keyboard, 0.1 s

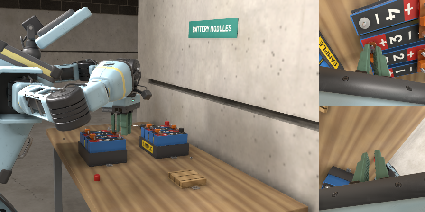R -104 297 1193, 0 100 0, -38 0 -92, 13. L -175 365 1500, -1 100 1, -100 -1 8, 9. Base. Camera 495, 0 17 98, 100 -3 0

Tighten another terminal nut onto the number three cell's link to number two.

L> f1 x9
